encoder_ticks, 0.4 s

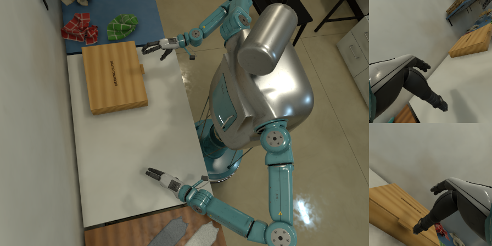R joints -55 53 19 140 -50 -29 98, 366 -353 189, 67 1 -75, 75 1 67, 96, tips 15 -12 123, 21 106 124, 4 106 126. L joints 64 79 -88 120 54 -5 26, 448 230 172, 24 -38 -89, -75 52 -42, 96, tips 15 12 123, 21 -105 125, 4 -107 125. Torso joints 321. Base. Camera 531 404 1275, -20 -33 -92, -96 23 12
1421,2647,2261,3643,1478,1720,3161,96,15,-12,123,21,106,124,4,106,126,2780,2947,1046,3415,2658,1986,2344,96,15,12,123,21,-105,125,4,-107,125,321,0,0,2048

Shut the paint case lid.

done
